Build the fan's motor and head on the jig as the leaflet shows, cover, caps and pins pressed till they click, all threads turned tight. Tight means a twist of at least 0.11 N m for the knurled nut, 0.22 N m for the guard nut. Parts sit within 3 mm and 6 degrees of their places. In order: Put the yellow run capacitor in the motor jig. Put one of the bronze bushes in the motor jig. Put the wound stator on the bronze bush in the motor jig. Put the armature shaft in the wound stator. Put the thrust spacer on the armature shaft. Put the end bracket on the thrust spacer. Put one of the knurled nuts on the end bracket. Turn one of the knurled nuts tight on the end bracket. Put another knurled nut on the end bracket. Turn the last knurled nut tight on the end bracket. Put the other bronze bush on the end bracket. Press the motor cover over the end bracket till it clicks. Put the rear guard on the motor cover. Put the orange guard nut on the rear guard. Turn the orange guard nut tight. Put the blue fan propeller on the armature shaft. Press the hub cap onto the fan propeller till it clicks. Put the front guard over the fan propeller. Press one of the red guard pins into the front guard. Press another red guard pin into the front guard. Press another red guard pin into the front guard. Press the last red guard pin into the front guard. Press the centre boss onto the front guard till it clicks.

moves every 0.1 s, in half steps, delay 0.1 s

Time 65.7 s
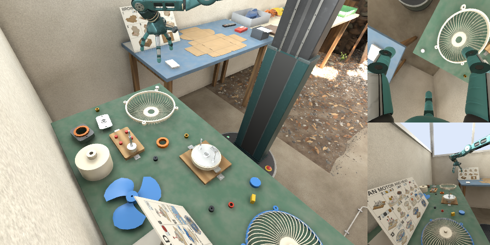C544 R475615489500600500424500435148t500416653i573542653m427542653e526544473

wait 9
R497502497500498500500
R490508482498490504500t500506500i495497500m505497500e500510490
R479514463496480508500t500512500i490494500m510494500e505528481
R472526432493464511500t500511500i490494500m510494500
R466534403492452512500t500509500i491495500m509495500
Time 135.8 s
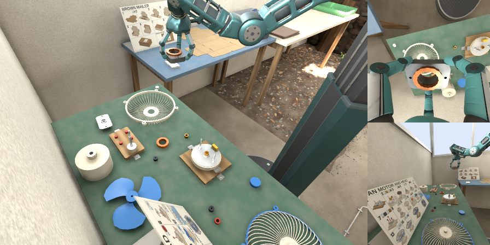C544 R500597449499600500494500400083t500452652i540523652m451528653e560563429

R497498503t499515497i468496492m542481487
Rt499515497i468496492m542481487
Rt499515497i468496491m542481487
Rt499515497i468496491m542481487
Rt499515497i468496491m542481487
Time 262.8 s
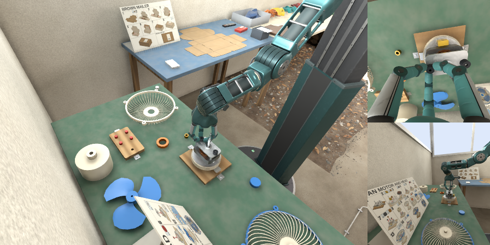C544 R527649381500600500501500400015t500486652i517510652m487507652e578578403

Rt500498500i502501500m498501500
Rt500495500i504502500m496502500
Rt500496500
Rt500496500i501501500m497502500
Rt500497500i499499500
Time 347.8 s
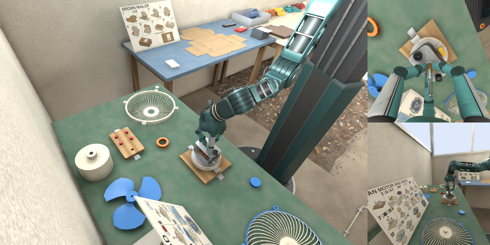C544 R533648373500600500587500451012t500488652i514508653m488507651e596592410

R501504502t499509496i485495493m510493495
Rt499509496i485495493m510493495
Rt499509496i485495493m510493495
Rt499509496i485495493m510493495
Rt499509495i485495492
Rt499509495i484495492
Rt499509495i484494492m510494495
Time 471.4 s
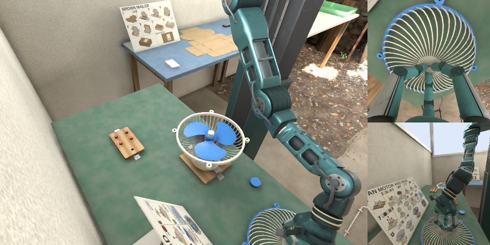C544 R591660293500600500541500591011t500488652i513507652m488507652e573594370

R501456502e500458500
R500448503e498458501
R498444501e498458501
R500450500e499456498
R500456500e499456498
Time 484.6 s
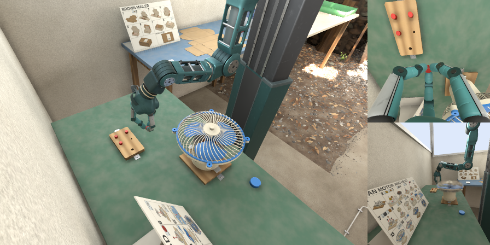C544 R478639387500600500600500507008t500487652i510506653m488507652e548592429

R586430462
R581438466500502497500
R569448471500504497500
R550472479
R528496487
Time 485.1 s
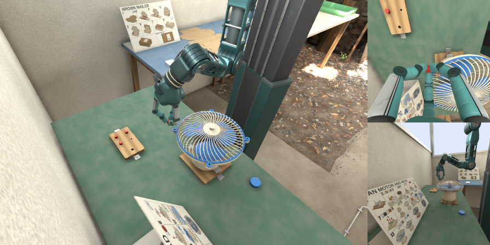C544 R499624379500600500600500504008t500487652i510506653m489507652e549592430

R511506494t500510495i486492492m513492492
Rt500508496i489494494m510493494
Rm510493494
R500500500m510493494
Rm510493494
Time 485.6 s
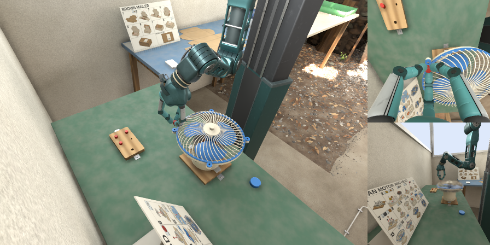C544 R501624377500600500600500504008t500487652i510506653m488507652e549592430

Rm510493494
Rm510493494
Rm510493494
Rm510492494
R502504499m510492494
R502510499m510492494
R500512500m510492494
R500512500m510492494
R501512502i489494494m510492494
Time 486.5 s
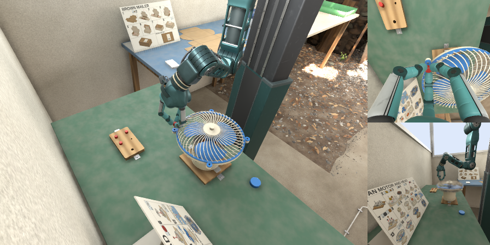C544 R501626377500600500600500504008t500487652i510506653m488507652e550592431

R501512502498500501500m511492494
R500512500m511492493
R500512500m511492493
R500512500m511492493
R500510500i489494494m510492493
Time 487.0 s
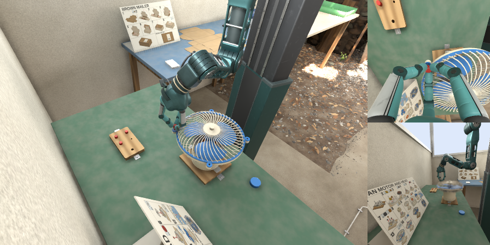C544 R501629377500600500600500504008t500487652i510506653m489507652e551592432

R500508500t500509495i488494493m511492493
Rt500510495i487493493m513491492
R500500500t500512494i484491491m515490491
Rm515490491
Rm515490491
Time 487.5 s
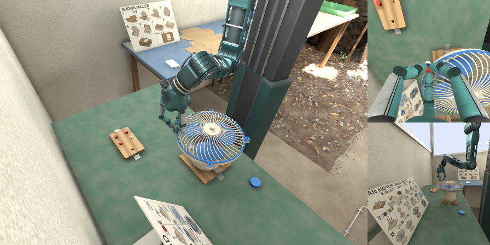C544 R501630377500600500600500504008t500487651i510506653m489507651e551592432

Rm515490491
Rm515490491
Rm515489491
Rt500514493i482490489m517488489
R500506500t500525484i469483475m529481475
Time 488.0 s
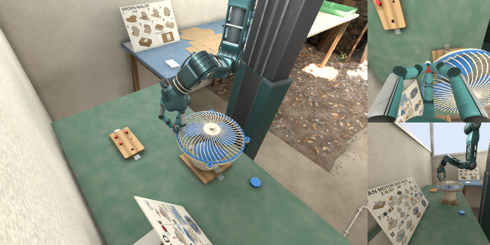C544 R501630377500600500600500504008t500488651i510506653m489506651e551592432

R501512502t500535473i458476456m540476457
R501516502t500535472i458476455m540476456
R501518502m540476457
R503518503502500499500m539476458
R503522503t499534474m539476459
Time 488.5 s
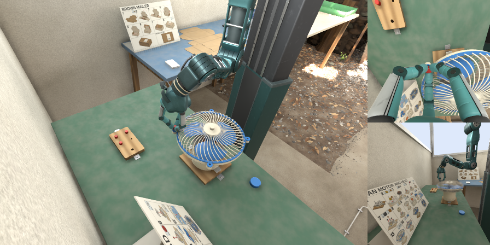C544 R501631378499600499600501503006t500489650i509505653m490506650e551592433

R503526503
R503528503i458476452
R504526505
hold
hold
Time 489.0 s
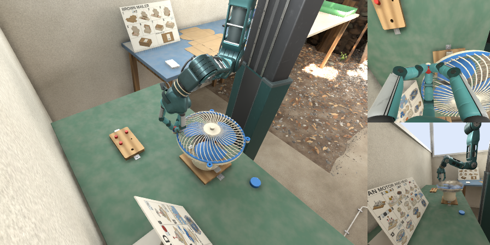C544 R501632377499600499600501503006t500489650i509505652m489506650e551592433

R501514502
R500504500
R499502496
R499502496
R499502496
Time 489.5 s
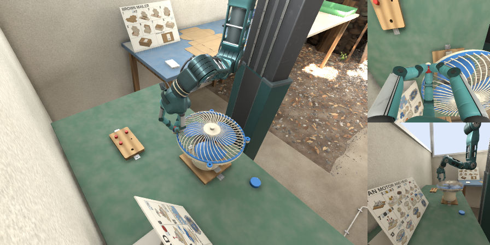C544 R501632377500600500600500503006t500489650i509505652m489506650e551592432

hold
hold
R500502497
hold
hold
hold
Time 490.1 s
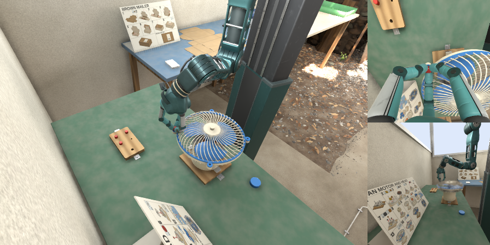C544 R501632377500600500600500503006t500489650i509505652m489506650e551592432

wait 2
Rt500519489i474485481m524486483
R500502500t500499500i499500500m501500500
Ri501500500m499500500
Rt500499500
Rt500499499i501501499m499500499
hold
Rm499501500
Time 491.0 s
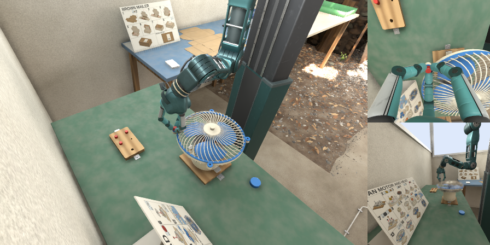C544 R501632377500600500600500503012t500485650i512507652m487507650e551592432

Rt500499500
hold
R500500500
R497488500t500501500
R493466501t500502500
R474466506500498500500
R445494512500496500500t500499501i504502501
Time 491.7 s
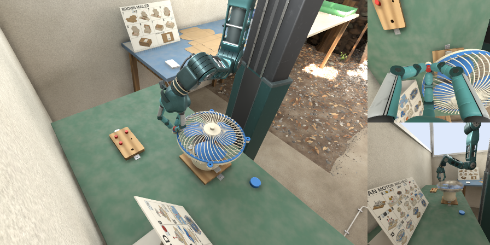C544 R500628377500600500600500504012t500486650i512507652m486508651e550592430

R418528517500494500500t500497501i504502500m499500501
R402556519500492500500t500496501m499501501
R396574522500492500500t500497501i502501500
R394580523500492503500m499501501
R394580523500492503500t500499501
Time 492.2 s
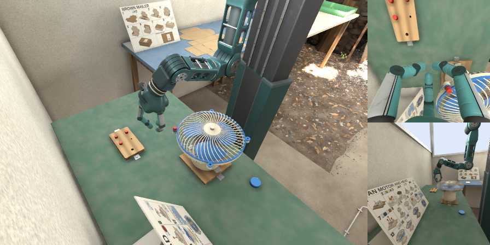C544 R478639382502600500600498509018t500482652i515509652m485509652e543592425

R397580523500492503500
R399580522500492503500
R400580521500492503500
R410570517498494501500
R432552515498494501500
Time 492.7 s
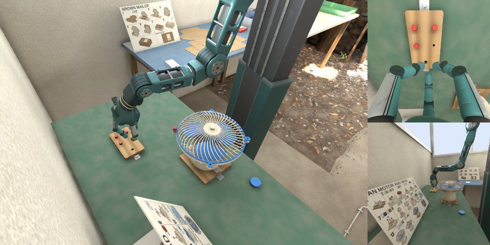C544 R452659388501600501599499516020t500482653i516509652m484509652e525588418

R458532509500496503500
R484514503
R497504500
hold
hold
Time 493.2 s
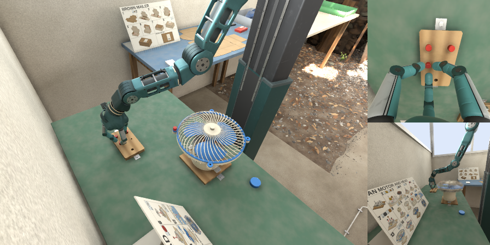C544 R444665389500600500598500518020t500482653i516509652m484509652e519586416

hold
R499504498t500497500i503501500m497502500
R499512498
R502520499
R502524499
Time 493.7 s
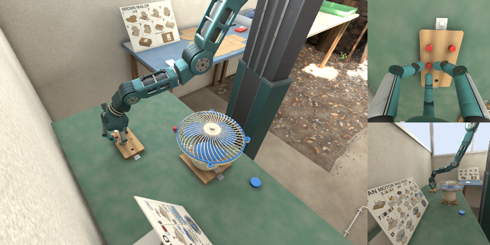C544 R444667389500600500598500518024t500479653i518510652m482510652e518585416

R500518500
hold
hold
Rt500502500i498499500m502499500
Rt500505500i496498500m504498500
hold
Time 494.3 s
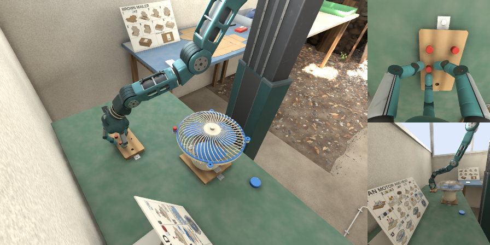C544 R444669389500600500598500519022t500481652i517510652m483510652e517585415

Rt500505500i496498500m504498500
Rt500505500i496498500m504498500
Ri496498500m504498500
Rt500505500i500500501m504498500
Rt500501500i499500500m501500500
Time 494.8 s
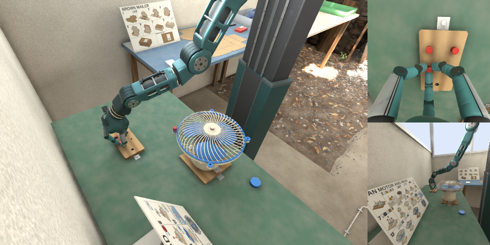C544 R444669389500600500598500519012t500487653i513508653m487507653e517585415

Rt500503498i495497497m504498497
Rt500506496i490494495m508495495
Rt500507496i490494494m509495494
Rm509495496
Ri492495496
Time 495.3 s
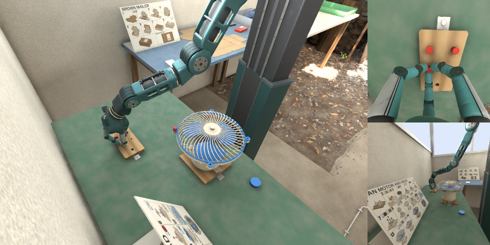C544 R444670389500600500598500519009t500488652i512507652m488507651e517585415

hold
hold
R503498500t500510495i487493492m513493492
R503490500t500511494i485491491m514492491
R500480500t500510496i487493493m512493493
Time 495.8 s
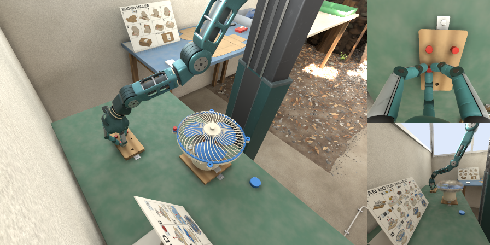C544 R444669389500600500598500518009t500488652i512507652m489506652e517585416

R504470499t500508497i490494495m510494495
R519466489500494500500
R539464478500488500500
R562456464500480500500m510494494
R578446453500476500500t500509495i488493493m512493493
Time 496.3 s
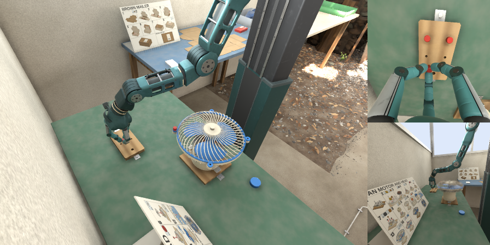C544 R451660385500600500597500526009t500489652i512507652m489507652e526588418

R587440448500472500500t500510494i486492492m513492492
R590438449499472498500t500511494i485491491m515491491
R590436449500472497500
R591436447500472497500
R590436446500472497500
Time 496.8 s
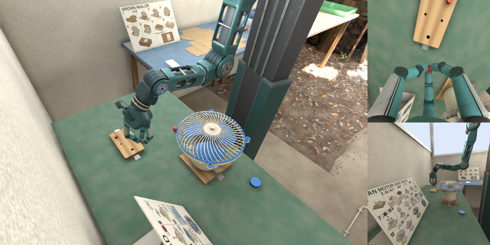C544 R475644372500600500587500549008t500489652i512507652m489506652e541592422

R590438446499472498500
R590438446499470498500
R595442445500470497500
R595444445502470499500
R593446443500470500500
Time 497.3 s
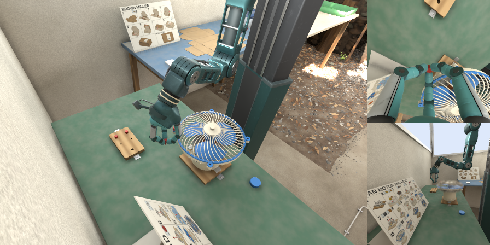C544 R499628358499600501571500570008t500489652i512507652m489506652e545592423

R596454441499470498500
R599468438500470497500
R599490441500470497500
R592508445499472498500
R572516458499478498500
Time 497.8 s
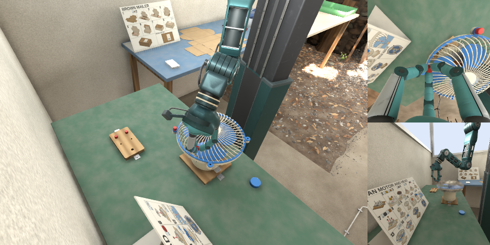C544 R524622344499600500550500586008t500489652i512507652m489506652e546591417

R547516472499484498500
R521510485
Rt500507496i489494494m510495494
hold
hold
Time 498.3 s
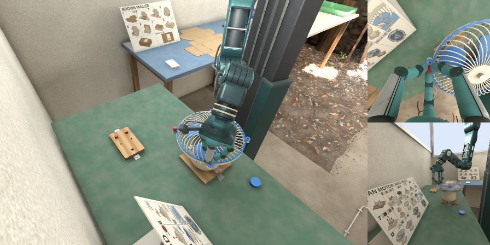C544 R530624340500600500544500590009t500489652i512507652m489507652e547591416

hold
hold
R500504503
R500508503
R500512503
R501512502
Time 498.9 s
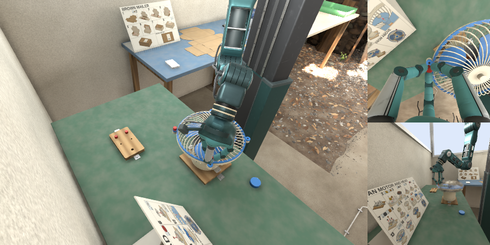C544 R530625340500600500544500590009t500489652i512507652m489507652e547591417

R500512500
R500510500
R500510500
R500512500
R500512500
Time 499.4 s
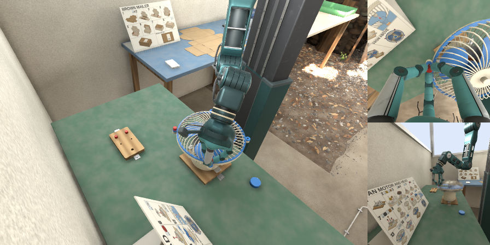C544 R530629340500600500544500590009t500489652i512507652m489507652e547592418

R498512501
hold
Rt500508496i488493493m512494494
R500504500t500510496i486492492m513493493
Rt500511495i485491491m515492492
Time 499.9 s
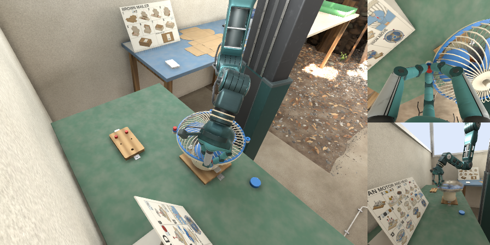C544 R530630340500600500544500590009t500489651i512507652m489507651e547592418

Rt500514493i481489488m518490489
R501508502t500524484i469482474m530483475
R501514504t500534473i459476457m540477458
R501518504m540477458
R501518504i459476456m540477459
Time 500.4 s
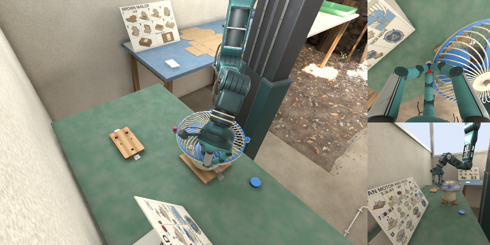C544 R530631340500600499544501590006t500491650i511507651m490506650e548592419

R501520504t500531476
R501522504
R501526507
R501530507t500532475i459476458
R501530507
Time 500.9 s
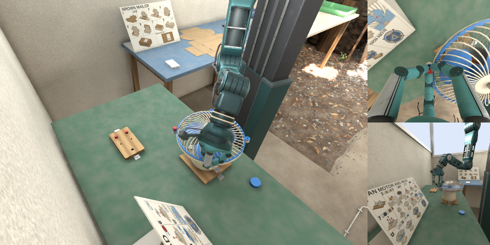C544 R530632340499600498544502590006t500491650i511506651m490506650e548592420

hold
R502528509
hold
R502526509t500527481i465480469m534480470
R501514504t500511494i485491491m515491491
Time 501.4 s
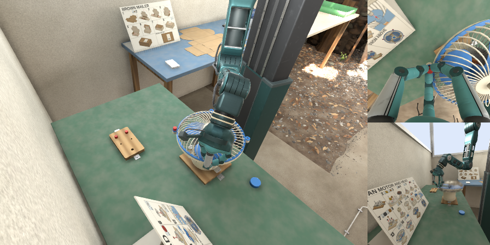C544 R530632340499600499544501590006t500491650i511506651m490506650e548592419

R500500500t500499500i500500501m500500501
R500482500t500499500i501500500m499500500
R501466502t500499499i501501499m499501499
R501468502t500499499i500500499
R500486503t500496500i502501500m498501500
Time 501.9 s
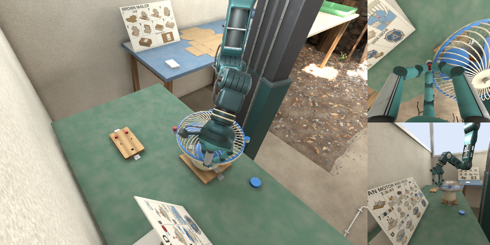C544 R530627340500600500544500590010t500489650i513507651m488507650e547592418

Rt500495502i502501501m497502502
Rt500495502i502501501
Ri502501501m498501502
Rt500498501m498501501
Rt500503501i497498501m503498501
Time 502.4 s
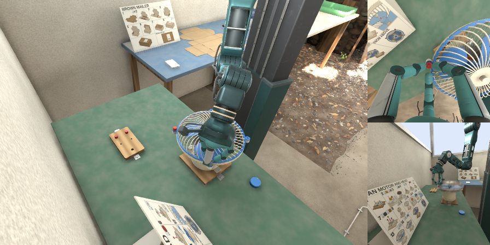C544 R530627340500600500544500590018t500483652i515509652m485509652e547592418

Rm504498500
Rt500505500i496498500m505497500
Rt500505500i495497500m505497500
Rt500505500i495497500m505497500
Rt500505500i495497500m505497500
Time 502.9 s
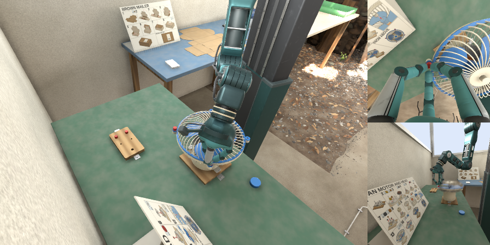C544 R530627340500600500544500590003t500490653i509505653m491505653e547591418

Rt500505500i495497500m505497500
Rt500502499i496498498m504498498
R500506500t500506497i492495495m508495495
R501522502t500505497i493496496m507496496
R501530504t500505498
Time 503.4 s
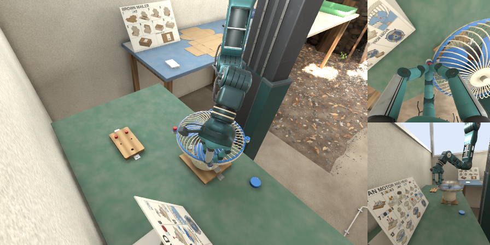C544 R530629340500600499544501590000t500492653i507504653m494504653e547592418

hold
R501518504
hold
Ri495497497
R500508503m505497497
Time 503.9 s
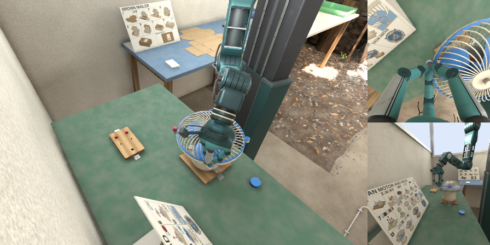C544 R530629340500600499544501590000t500492653i507504652m494504653e547592418

R500488500
R499476498t500504498
R500478497
hold
hold
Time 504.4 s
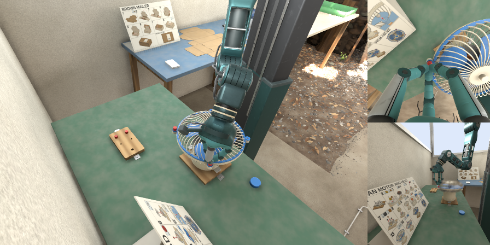C544 R530625340500600500544500590000t500492653i507504653m493504653e547591417

hold
R483494511500506500500t500503499i496498498m504498498
R465486527502514499500t500496499i502501499m498501499
R437480550502524499500t500489500i509505500m490506500
R417482566500530500500t500486500i512507500m488507500
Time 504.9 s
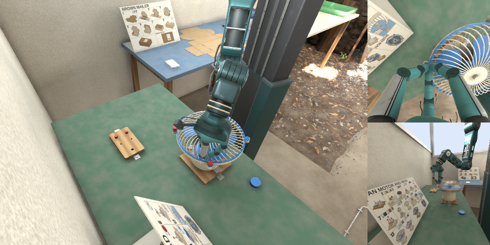C544 R521622347501600500555499584010t500486652i511506652m489506652e547592419

R405496576500536500500
R402514579501538502500t500495500
R402530576501536502500i502501500
R402542576501536502500
R404550575501536502500t500501500m501500500
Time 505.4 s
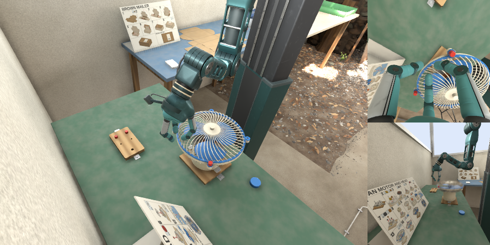C544 R499627365501600500577499564027t500478653i519511652m481511653e547592427

R406556575501536502500
R410560573501534502500
R411566571501534502500
R411570569501534504500
R413572567501534504500
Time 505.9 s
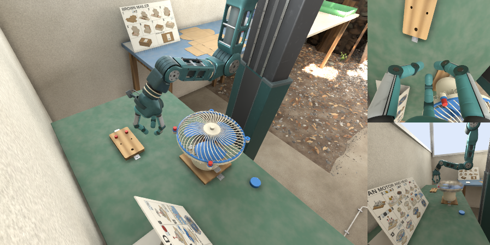C544 R475643383501600500593499537026t500479653i519511652m482511653e545592427

R413570567501532502500
R411570569501532502500
R413568567501532502500
R417564563501530502500
R433550551500524503500
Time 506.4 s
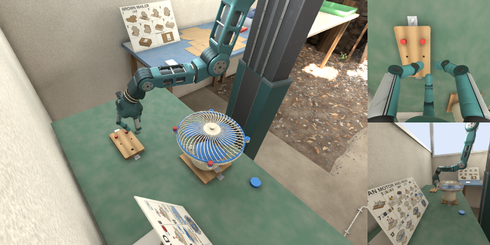C544 R453660401502600500600498510026t500479653i519511652m482510653e531590423

R453534534501518504500
R476518518503510503500
hold
R500500500
hold
